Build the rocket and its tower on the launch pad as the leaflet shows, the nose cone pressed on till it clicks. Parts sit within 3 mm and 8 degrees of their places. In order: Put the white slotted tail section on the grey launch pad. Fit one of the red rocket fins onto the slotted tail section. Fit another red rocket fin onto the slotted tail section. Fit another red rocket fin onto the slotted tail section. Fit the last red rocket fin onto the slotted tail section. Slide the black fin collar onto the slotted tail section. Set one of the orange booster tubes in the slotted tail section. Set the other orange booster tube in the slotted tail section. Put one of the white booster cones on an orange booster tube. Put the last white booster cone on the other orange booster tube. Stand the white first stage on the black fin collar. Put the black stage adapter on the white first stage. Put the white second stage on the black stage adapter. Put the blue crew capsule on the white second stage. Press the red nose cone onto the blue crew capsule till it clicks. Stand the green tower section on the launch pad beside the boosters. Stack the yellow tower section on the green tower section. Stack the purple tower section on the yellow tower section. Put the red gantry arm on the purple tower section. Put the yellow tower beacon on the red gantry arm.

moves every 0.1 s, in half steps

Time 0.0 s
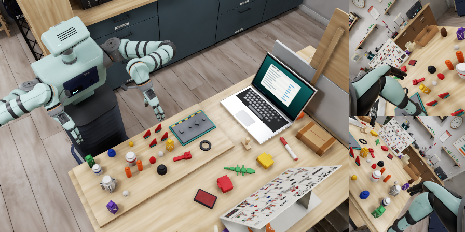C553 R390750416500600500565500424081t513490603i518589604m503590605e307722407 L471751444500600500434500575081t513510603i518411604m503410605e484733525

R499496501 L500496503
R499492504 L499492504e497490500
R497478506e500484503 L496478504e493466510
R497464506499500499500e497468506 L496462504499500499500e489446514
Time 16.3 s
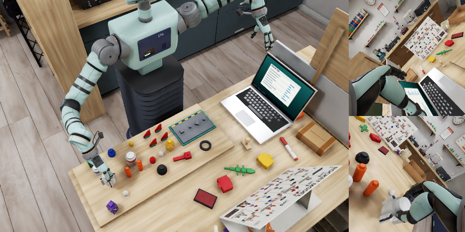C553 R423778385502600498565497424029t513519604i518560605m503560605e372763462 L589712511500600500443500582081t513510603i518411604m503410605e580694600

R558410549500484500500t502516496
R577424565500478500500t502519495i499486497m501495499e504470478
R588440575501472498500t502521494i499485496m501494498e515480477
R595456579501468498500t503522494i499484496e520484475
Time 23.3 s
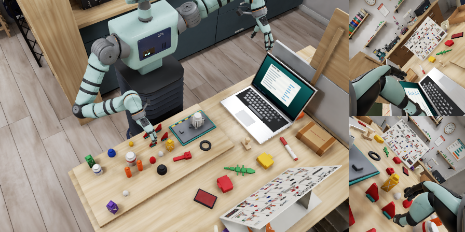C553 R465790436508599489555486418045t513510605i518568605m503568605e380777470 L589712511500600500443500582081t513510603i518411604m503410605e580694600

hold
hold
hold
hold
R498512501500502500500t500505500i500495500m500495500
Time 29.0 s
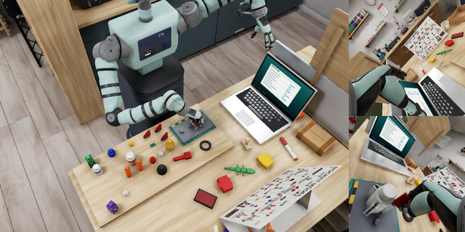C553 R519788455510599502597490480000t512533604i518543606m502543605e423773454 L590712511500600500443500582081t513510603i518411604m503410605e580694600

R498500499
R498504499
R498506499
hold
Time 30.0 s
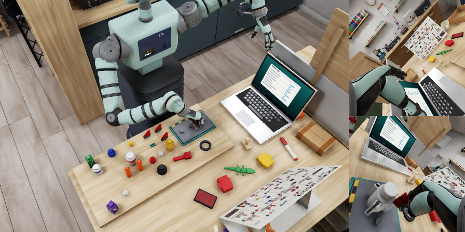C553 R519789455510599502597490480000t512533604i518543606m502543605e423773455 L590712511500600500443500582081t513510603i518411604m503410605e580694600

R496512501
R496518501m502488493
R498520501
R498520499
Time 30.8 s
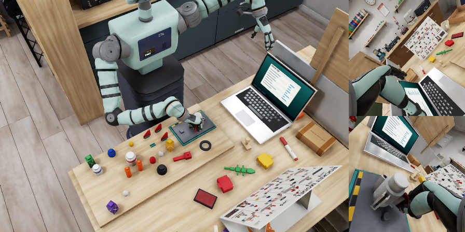C553 R519798454510599502597491480000t512533604i518543606m502543605e421777458 L590712511500600500443500582081t513510603i518411604m503410605e580694600

hold
hold
hold
Rt503521491i498484493m502493496
Rt500502500i500498500m500499500
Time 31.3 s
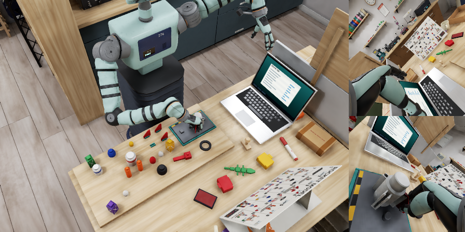C553 R519799455510599502597491480000t512533604i518543606m502544605e421777458 L590712511500600500443500582081t513510603i518411604m503410605e580694600

Rt500499500i500501500m500501500
Rt500499499i499502500m499502500
Rt500499499i500504501m500502500
Rt500499499i500504500m500503499
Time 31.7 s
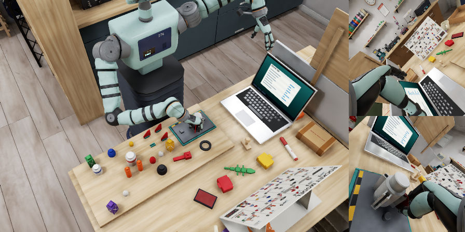C553 R519799455510599502597491480003t512529604i518544606m501546605e421777458 L590712511500600500443500582081t513510603i518411604m503410605e580694600

Rt501494500i500507499m500508500
Rt501488500i500518498m501513500
R498494501t501488500i500519499m501514501
R498484499t500492500i500513500
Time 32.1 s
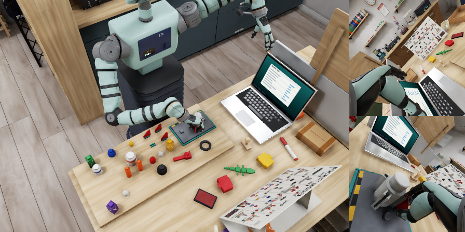C553 R519799455510599502597491480025t513520604i518558605m502557605e421777458 L590712511500600500443500582081t513510603i518411604m503410605e580694600

R494472498m501505500e504496495
R474456496498508499500t500499500
R450448491498518499500
R421456485496538499500i500499500
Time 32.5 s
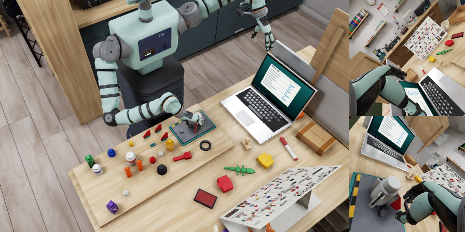C553 R512789453511599499595490470033t513517604i518562605m503562605e415776457 L590712511500600500443500582081t513510603i518411604m503410605e580694600

R397470482493560496500
R389480479493568496500e436526533
R390490477496568499500
R402502479498558501500
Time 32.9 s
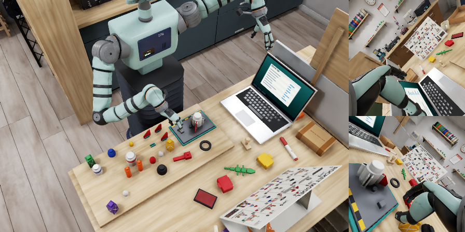C553 R491786448511599491573486433033t513517604i518562605m503562605e404780462 L589712511500600500443500582081t513510603i518411604m503410605e580694600

R420512482499546502500
R448520486499530502500
R473522494499516502500
R488512498
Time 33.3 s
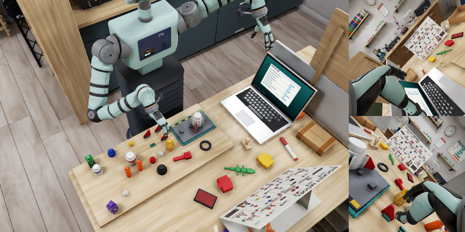C553 R479790445509599488555486418033t513517604i518562605m503562605e396784468 L590712511500600500443500582081t513510603i518411604m503410605e580694600

hold
hold
hold
R498518501t500505500i500495500m500495500
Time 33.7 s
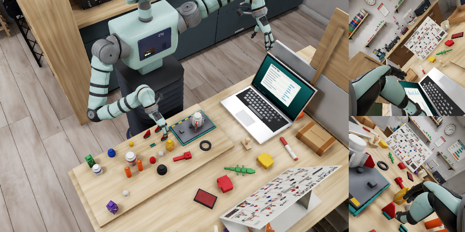C553 R479792445508599488554486417031t513518604i518561605m503561605e395784469 L590712511500600500443500582081t513510603i518411604m503410605e580694600

R498538499
R498546501i500495500m500495500
R498544501t500504500i500495500m500495500
R496534501t500504500i500495500m500495500
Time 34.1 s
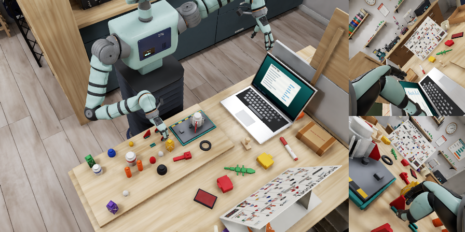C553 R479801445508599488554486417021t513522604i518555605m503555605e392784471 L590712511500600500443500582081t513510603i518411604m503410605e580694600

R498522501t500504500i500494500m500495500e490496499
R498510499t500504500i500494500m500495500
Rt500504500i500494500m500495500
Rt500504500i500494500m500495500
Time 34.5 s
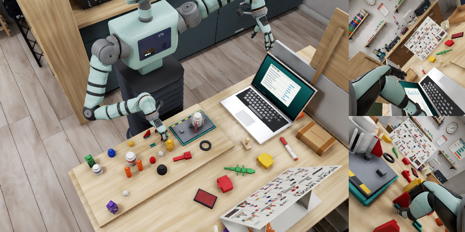C553 R479804445508599488554486417009t513527604i518548606m503549605e391784471 L590712511500600500443500582081t513510603i518411604m503410605e580694600

Rt500504500i500494500m500495500
Rt500504500i500495499m500495500
Rt500504500m500495500
Rt500505500i500498499
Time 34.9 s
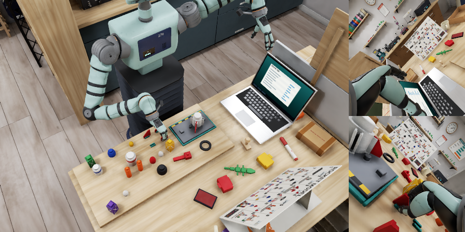C553 R479804445508599488554486417001t513531605i518544606m503544606e391784471 L590712511500600500443500582081t513510603i518411604m503410605e580694600

Rt500501499i500497499m501499499
R499494504t501514495i499489496m501495497
R499480504t503526486i498480490m501490494
R503460503500494500500t505533480i497475485m501487492
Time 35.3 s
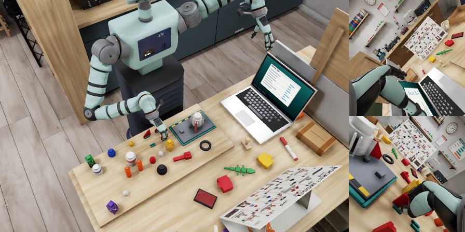C553 R479801445508599488555486418000t513533604i518543605m503544605e391784471 L590712511500600500443500582081t513510603i518411604m503410605e580694600

R517438507500474500500i497476486m501488493
R532424512500452500500m501488493
R540430514500438500500i497476486
R543444515500432500500
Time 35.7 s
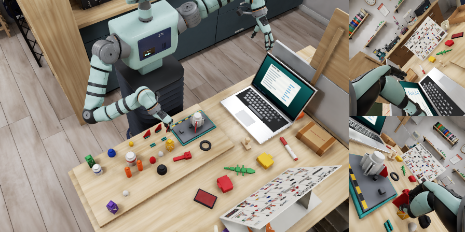C553 R487787448511599492582486444000t514534603i518543605m504544605e394776461 L590712511500600500443500582081t513510603i518411604m503410605e580694600

R545452516500432500500
R547456516501432498500
R549460517502430499500
R551462517502430499500e550468467
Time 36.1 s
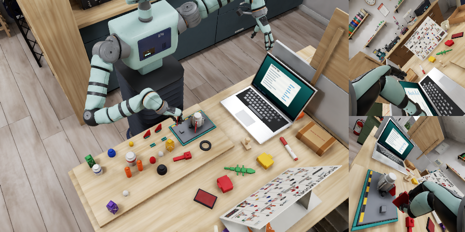C553 R498778452513599499599487492000t514534603i518543606m505544605e400766450 L590712511500600500443500582081t513510603i518411604m503410605e580694600

R555466519501432498500e564474473
R557470519501432498500e576474477
R557474519501432498500e585474482
R559478520500432500500e594474486
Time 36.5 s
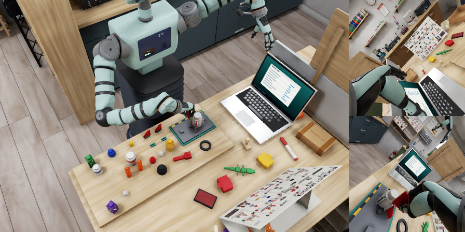C553 R511772456512599506589486543000t514534603i518543606m505544605e416760445 L590712511500600500443500582081t513510603i518411604m503410605e580694600

R561484520500432500500e602474495
R560492522501432498500
R560502522501432498500
R557514519500434500500
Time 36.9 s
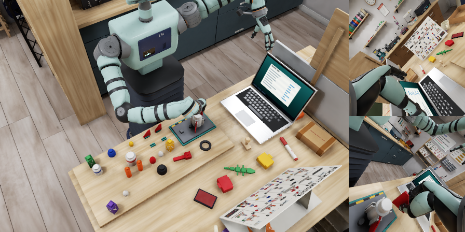C553 R525772461508599512555485582000t514534603i518543606m505544605e439753446 L590712511500600500443500582081t513510603i518411604m503410605e580694600

R551536517498436499500
R543556515498442499500
R524556509498462499500
R507542504498482499500
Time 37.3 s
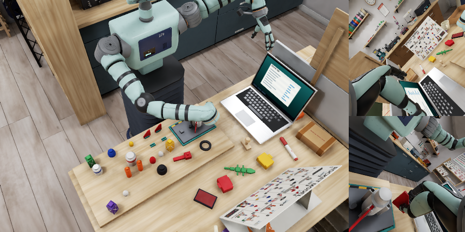C553 R533784464503599515521485597000t514534603i518543606m505544605e460748455 L590713511500600500443500582081t513510603i518411604m503410605e580694600

R498522501498494499500
hold
hold
hold
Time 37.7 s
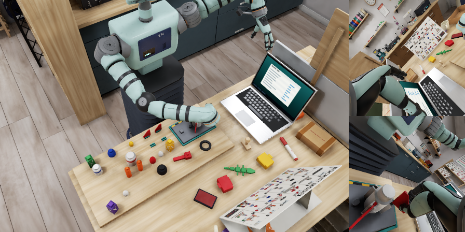C553 R533786464503599514520486597000t514534603i518543606m505544605e461749457 L590712511500600500443500582081t513510603i518411604m503410605e580694600

hold
R498498499505500506500
R497500497509502511500
R497500497506502508500
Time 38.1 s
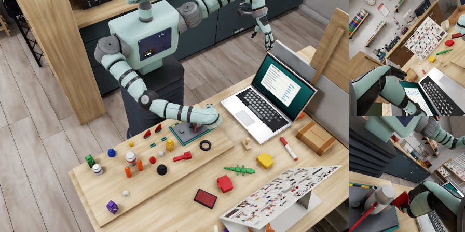C553 R533786463498598518521483596000t514534603i518543606m505544605e464747458 L590712511500600500443500582081t513510603i518411604m503410605e580694600

R496502499t505530482i497475485m500487492
R496502499
R496502501
R495500503m502489494
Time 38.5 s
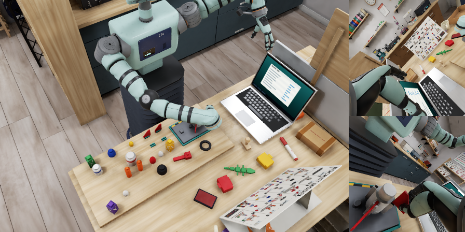C553 R533787463497598518521483596000t514534603i518543606m502543605e465747459 L590712511500600500443500582081t513510603i518411604m503410605e580694600

R494498505
R496498505
hold
hold
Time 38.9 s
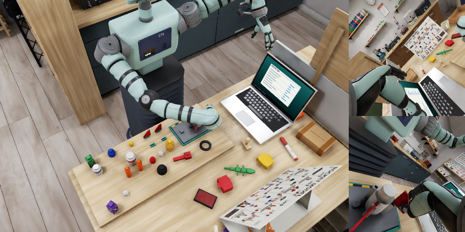C553 R533788464497598518521483596000t514534603i518543606m501542605e464747459 L590712511500600500443500582081t513510603i518411604m503410605e580694600

R494498498
Rt503531482
R496498499
R498500499
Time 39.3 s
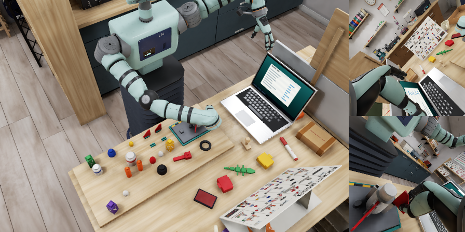C553 R533788463497598518522483596000t514534603i518543606m501542605e465747459 L590712511500600500443500582081t513510603i518411604m503410605e580694600

R498500501
R497502503500500500500
R497504503
R498502501
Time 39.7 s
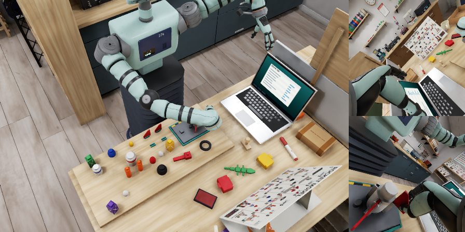C553 R533789463497598518522483596000t514534603i518543606m501542605e465747459 L590712511500600500443500582081t513510603i518411604m503410605e580694600

hold
hold
R496500501
R496506501t502530483i497474485
